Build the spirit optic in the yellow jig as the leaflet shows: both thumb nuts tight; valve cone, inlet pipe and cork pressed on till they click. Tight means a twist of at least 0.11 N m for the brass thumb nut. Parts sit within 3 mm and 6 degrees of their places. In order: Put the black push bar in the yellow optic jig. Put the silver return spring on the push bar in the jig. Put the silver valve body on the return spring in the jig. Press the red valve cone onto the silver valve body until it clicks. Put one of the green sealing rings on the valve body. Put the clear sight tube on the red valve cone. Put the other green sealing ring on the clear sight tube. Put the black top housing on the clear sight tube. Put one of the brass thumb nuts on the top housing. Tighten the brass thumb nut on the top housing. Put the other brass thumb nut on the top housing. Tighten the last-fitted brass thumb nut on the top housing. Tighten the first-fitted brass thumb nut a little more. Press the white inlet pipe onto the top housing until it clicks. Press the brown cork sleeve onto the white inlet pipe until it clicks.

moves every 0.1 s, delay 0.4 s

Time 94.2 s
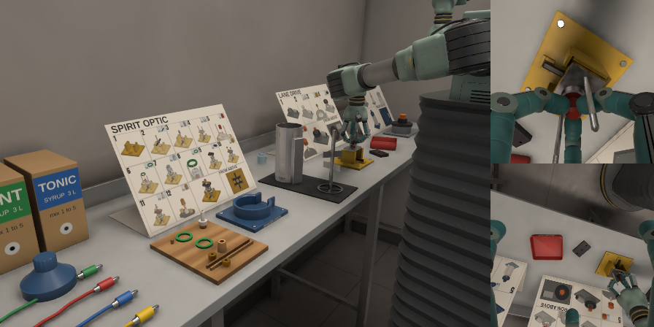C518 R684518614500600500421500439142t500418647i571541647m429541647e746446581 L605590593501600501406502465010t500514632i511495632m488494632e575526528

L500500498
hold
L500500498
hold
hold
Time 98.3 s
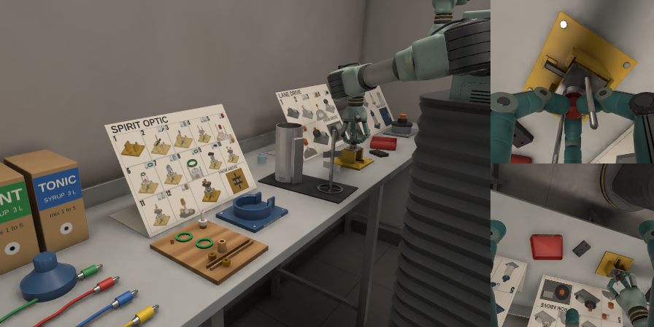C518 R684518614500600500421500439142t500418647i571541647m429541647e746446581 L605590593504600499406503465010t500514632i511495632m488494632e575526528

hold
hold
L500499498
L500501498501500501500
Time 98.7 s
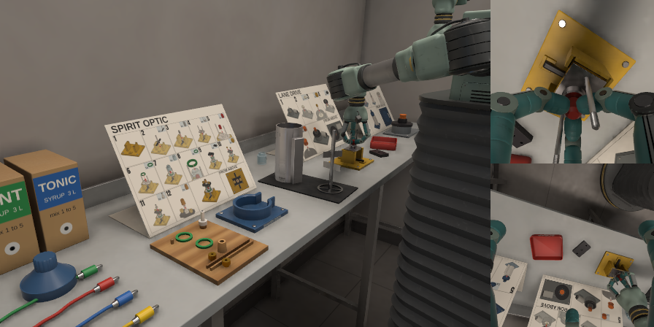C518 R684518614500600500421500439142t500418647i571541647m429541647e746446581 L605591593502600501406503465010t500514632i511495632m488494632e575526528

hold
hold
L500499498500500500500
hold
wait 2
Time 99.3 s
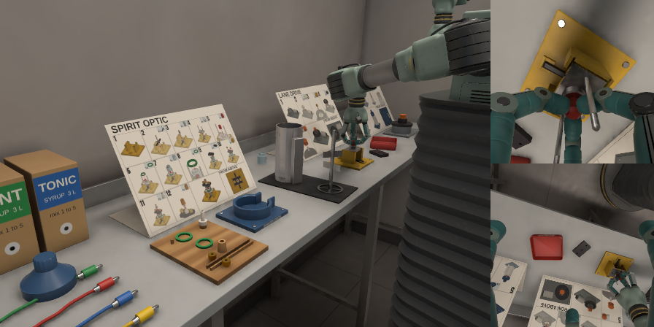C518 R684518614500600500421500439142t500418647i571541647m429541647e746446581 L605591593502600501406502465010t500514632i511495632m488494632e575527528

hold
Lt500494496i494504496m509507493
Lt500500501i499500500m501500500
Lt500502500i501499500m499499500
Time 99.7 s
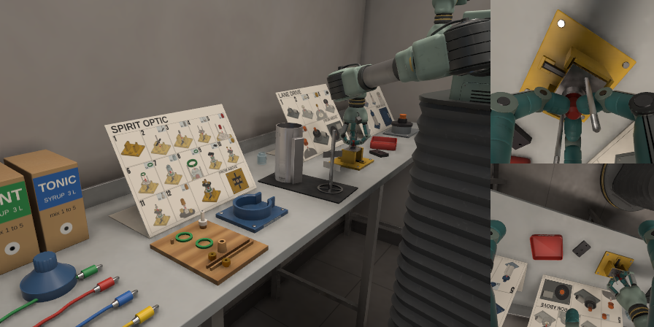C518 R684518614500600500421500439142t500418647i571541647m429541647e746446581 L605591593502600501406502465012t500514633i511494632m487493632e575527528

Lt500503500i502499500m498499500
Lt500504499i503498499m497499499
Lt500507500i507496500m494497500
Lt500505500m494496500
Li505497501m497497501
hold
Li501499500
L499493499i500499500
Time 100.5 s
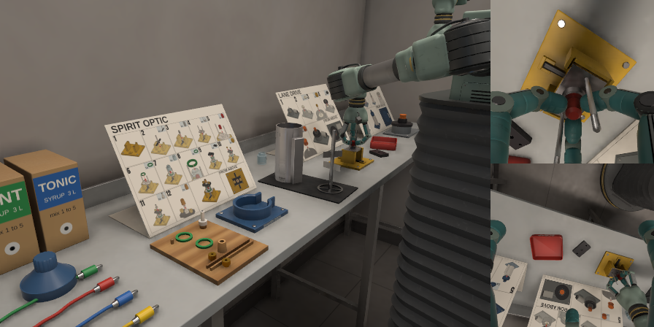C518 R684518614500600500421500439142t500418647i571541647m429541647e746446581 L605591593502600501406502465022t500520632i516492632m483491632e575527528

L500482499499500502500
L500470499
L501461498
L499455497
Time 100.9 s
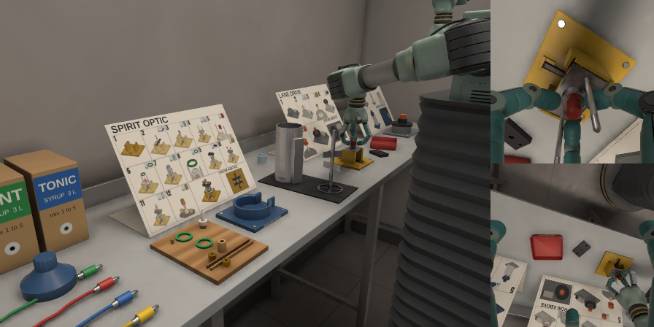C518 R684518614500600500421500439142t500418647i571541647m429541647e746446581 L605591593502600501406502465028t500522632i519490632m481489633e575526528

L496451495500501500500
L491451487500503500500
L482454476500506500500
L471461463500509500500
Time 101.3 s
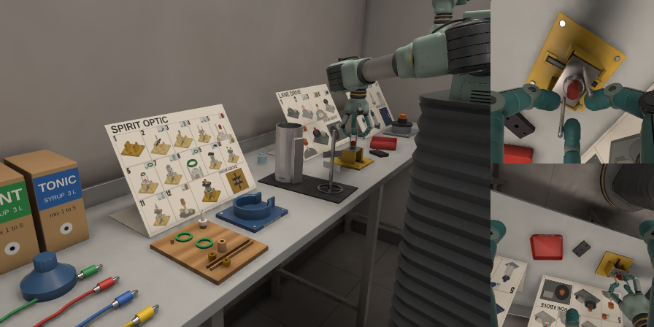C518 R685518614500600500421500439142t500418647i571541647m429541647e746446581 L605580593500600500406500465028t500522632i519489632m481489633e573518529

L461469451500512500500
L455476443499515500500e450488454
L452480439499516500500e451490448
L451481439499516500500
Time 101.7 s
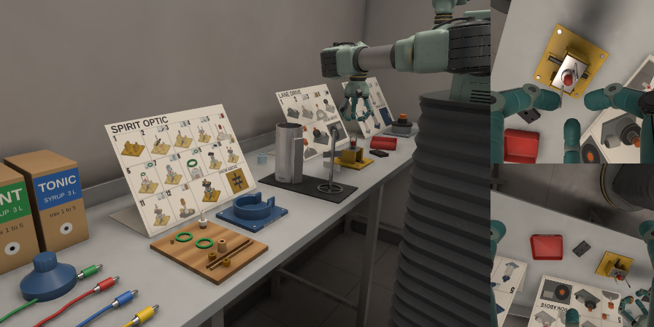C518 R685518614500600500421500439142t500418647i571541647m429541647e746446581 L600564586500600501404500471028t500522632i519489632m481489633e564508525

L451481439499516500500
L451482438499516500500
L451483438499516500500
L451485437500516500500
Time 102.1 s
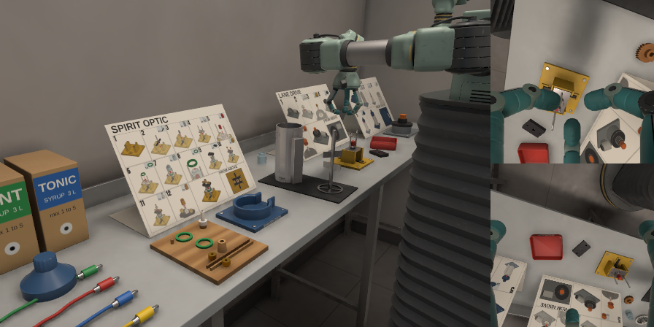C518 R684518614500600500421500439142t500418647i571541647m429541647e746446581 L581555564500600501400500492028t500522632i519489632m481489633e546503507

L451487438500516500500
L450491437499516500500
L450494437499516500500
L450498437499516500500
